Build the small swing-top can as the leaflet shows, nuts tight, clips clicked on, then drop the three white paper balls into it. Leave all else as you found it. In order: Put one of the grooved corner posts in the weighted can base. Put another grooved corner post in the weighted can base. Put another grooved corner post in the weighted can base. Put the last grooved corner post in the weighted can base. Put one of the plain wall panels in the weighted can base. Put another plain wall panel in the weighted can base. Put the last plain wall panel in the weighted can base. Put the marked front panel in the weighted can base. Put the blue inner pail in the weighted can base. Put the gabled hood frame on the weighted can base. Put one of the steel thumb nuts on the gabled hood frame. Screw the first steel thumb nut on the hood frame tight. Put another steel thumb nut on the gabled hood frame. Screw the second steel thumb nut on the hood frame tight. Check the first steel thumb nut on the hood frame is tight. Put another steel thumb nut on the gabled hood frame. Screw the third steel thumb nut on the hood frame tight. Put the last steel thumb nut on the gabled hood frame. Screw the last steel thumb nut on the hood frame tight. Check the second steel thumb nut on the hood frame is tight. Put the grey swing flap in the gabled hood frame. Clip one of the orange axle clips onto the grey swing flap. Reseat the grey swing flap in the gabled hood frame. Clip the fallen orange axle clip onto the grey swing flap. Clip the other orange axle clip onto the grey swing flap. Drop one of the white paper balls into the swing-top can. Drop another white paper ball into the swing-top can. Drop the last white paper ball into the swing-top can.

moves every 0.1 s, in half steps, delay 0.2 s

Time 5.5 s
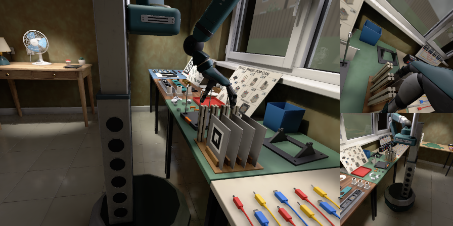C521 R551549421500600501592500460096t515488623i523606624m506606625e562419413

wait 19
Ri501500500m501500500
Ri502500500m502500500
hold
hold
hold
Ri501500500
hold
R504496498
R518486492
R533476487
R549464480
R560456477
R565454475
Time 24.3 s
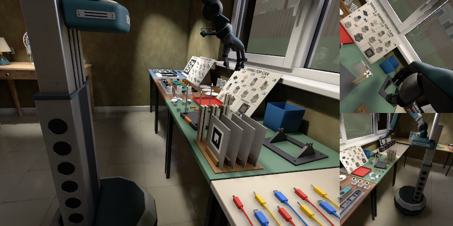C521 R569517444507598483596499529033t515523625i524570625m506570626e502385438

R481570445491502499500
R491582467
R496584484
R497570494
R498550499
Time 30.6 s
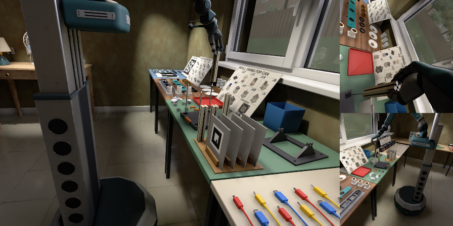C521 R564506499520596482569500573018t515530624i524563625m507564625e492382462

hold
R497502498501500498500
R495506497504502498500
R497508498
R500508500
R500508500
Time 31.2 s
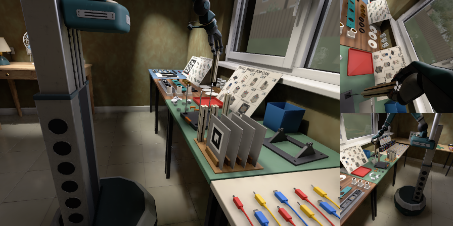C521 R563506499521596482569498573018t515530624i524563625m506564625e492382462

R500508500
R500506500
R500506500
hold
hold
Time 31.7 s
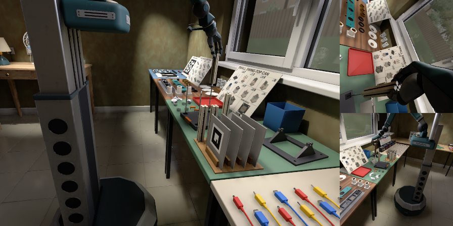C521 R563509499521596483569498572018t515530624i524563625m506564625e493383463

hold
R502522501
R503548502
R503560502504506505500
R503558502509514508500
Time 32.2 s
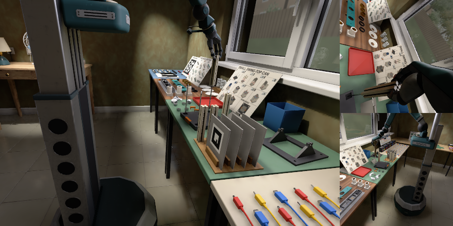C521 R563513499521596483569498572018t515530624i524563625m506564625e495385464

R503554499513520510500
R502554497516524512500
R504554498516526512500
R503556499517526510500
R503556499517528510500
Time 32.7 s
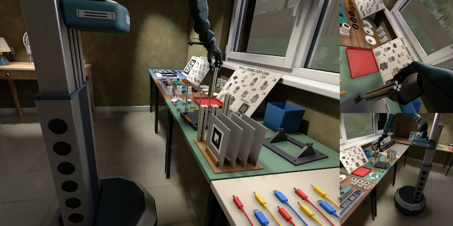C521 R564528499510599490581498559018t515530624i524563625m506563625e503396467

R503556499518528508500
R503556499518526508500
R503558499517524507500t502523493
R503550499511516504500
R502540501
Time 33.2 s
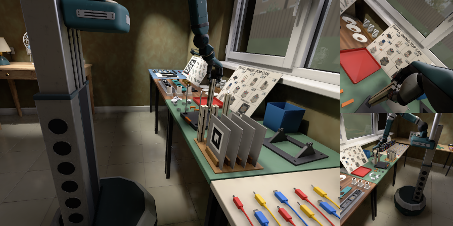C521 R564544499500600505593498537018t515529624i523562625m506562624e510408468

R501526503503502499500t502522493i499493498m500492497
R501516503
R501512503t501520493i499494498m500493497
R502510501t501519494
Ri500495499m500494498
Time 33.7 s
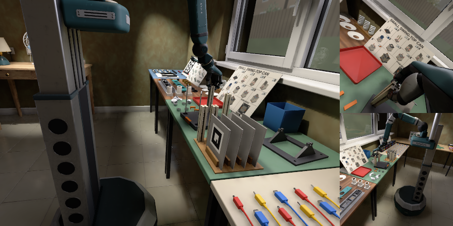C521 R564552499499600509595498531018t515529624i523562625m506562624e513417469

hold
Rt502520494m499493498
hold
Rt501518494i499495498m499494498
Rm500494498
Rt501517495
R501500503t502518495
Rt502521493i499494498m500493497
Rt502522493
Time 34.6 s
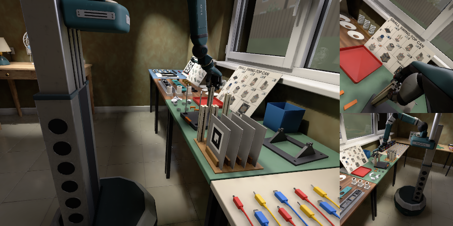C521 R564553498500600509595497531018t515529624i524562625m506562625e513418470

hold
Rt501517495i499495499m500494498
Rt500506499i500498500m500498500
Rt500499500i500501500m500501500
Rt500497500i500503500m500503500
Rt500495500i500505500m500505500
Rt501495499i500507500m500507500
hold
Rt501499500
hold
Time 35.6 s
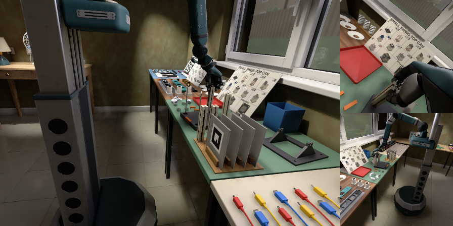C521 R564553499500600509595497531029t515524624i524567625m506567625e513418470

hold
R500486500
R500468500
R500448500m500500501
R499434497
R500418493
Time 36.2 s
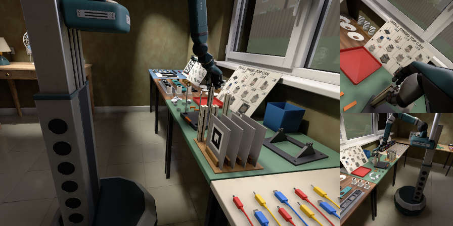C521 R564550499500600509595497531033t515522624i524570625m506571625e512415469

R500414484498500499500
R499436451494500499500
R497464417490502497500
R498484400489504496500
R498496395488504497500
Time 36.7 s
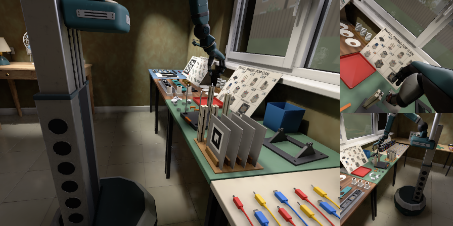C521 R564530494501600507595497531033t515522624i524570625m506571626e506398464

R497500394486504496500
R493500392486504496500
R487500391486504496500
R483500390486504496500
R477502392485504498500
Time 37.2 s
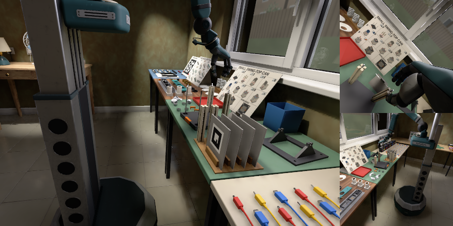C521 R563528466505600496596497528033t515522624i524570625m506571626e506393450

R473502394484504500500
R468500396485504498500
R466504399485506498500
R469520410487506502500
R475540428489504503500
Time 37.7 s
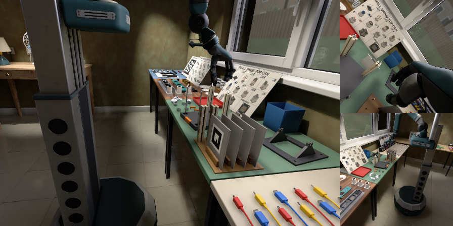C521 R556528437507598482597498525033t515522624i524570625m506571626e506390436

R487552455493502500500
R494558478
R498548492
R500534496
R499518497
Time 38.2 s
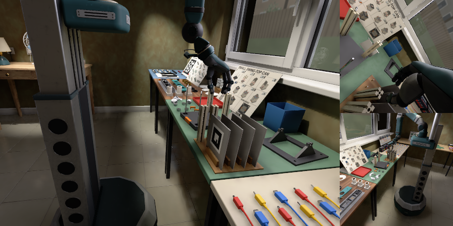C521 R551539422505597474598500521033t515522624i524570625m506571626e512399427

hold
R499500502500500500500
hold
R500500500
hold
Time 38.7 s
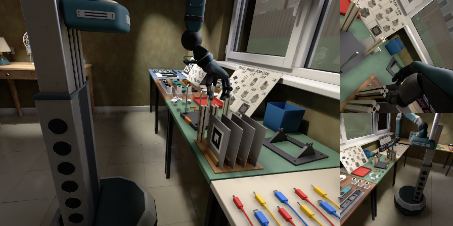C521 R551544421506596474598500521033t515522624i524570625m506571626e514404426

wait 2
R499530497500502500500
R499556497503504499500
R499556497
R500538500
R500518500
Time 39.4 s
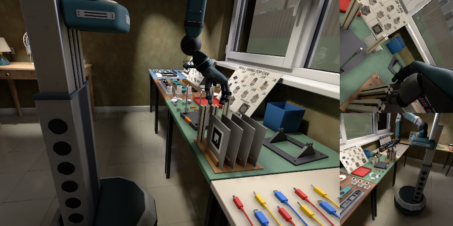C521 R551550421505597475598500520033t515522624i524570625m506571626e517410425

R500506500
hold
R500500500t500505500i500496501m500494500
Ri500491501
Rt500505500i500496500m500494499
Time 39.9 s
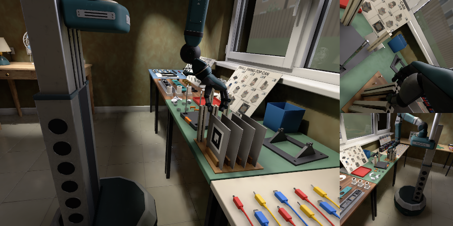C521 R551555421505597475598500519033t515522624i524570625m506571626e519415425

Rt500505500i500495500m500495500
Rt500502500m500497500
Rt500508498i499494499m500496499
Rt501516495i498490497m499493496
Rt502521493i498489496m499491495
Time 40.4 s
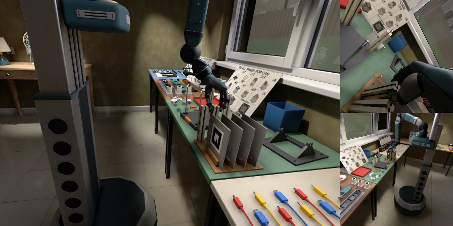C521 R551555421505597475598500519021t515527625i524564626m506564626e519415425

Rt502518494i499490497
Rt502519494i499489497m500490497
Rt502520494
hold
Rt501519494
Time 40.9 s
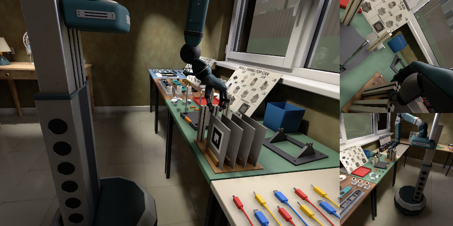C521 R551555421505597475598500519018t515529624i524562626m506563625e519415425

Rt501513496i499493497m499494497
Rt500505499i500498499m500498499
Rt500499500i500501500m500501500
Rt500497500i500504500m500503500
Rt500495500i500505500m500505500
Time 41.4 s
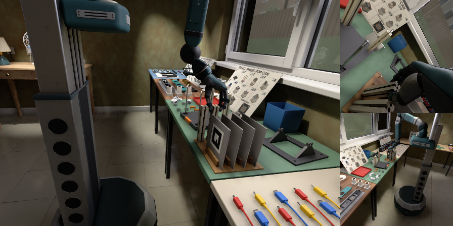C521 R551555421505597475598500519020t515528624i525562625m506563625e519415425

Rt500493500i499510500m500508500
Rt500495500i499507500m500506500
Rt500498500i499504500
Rt500502500
Rt500502500i500499500
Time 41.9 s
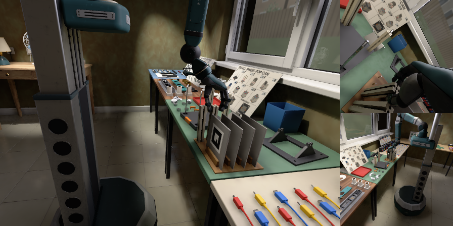C521 R551555421505597475598500519035t515521624i524571626m506571625e519415425

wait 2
R500488500
R500472500
R500456500
R498446499
R498450499
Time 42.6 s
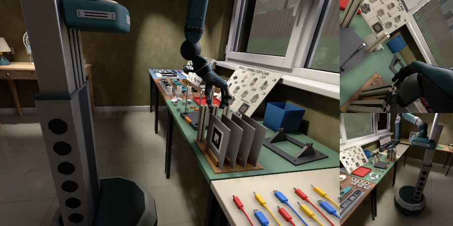C521 R551552421505597475598500519033t515523624i524571625m506571625e518412425

R500462500
R500490500
R500512500
R501514498
hold
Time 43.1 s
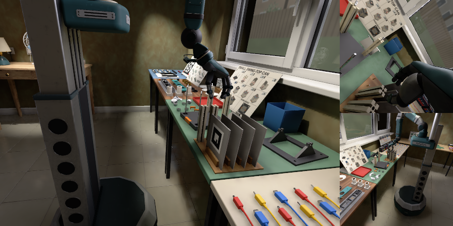C521 R550543421505597475598500519033t515523624i524571625m506571625e513402426

hold
hold
hold
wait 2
R499530502497496501500
R498556503496492500500
